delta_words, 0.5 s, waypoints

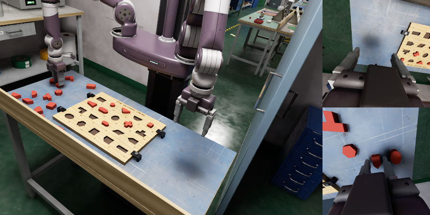R -467 650 1100, 0 100 1, -78 0 63, 38. L 164 447 587, 0 100 -1, -84 0 55, 94. Base. Camera 682, 8 55 83, 99 -15 0

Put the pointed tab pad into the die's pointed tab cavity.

R down 10 tipaway 0 close 38 L right 0 tipaway 0 B500500500
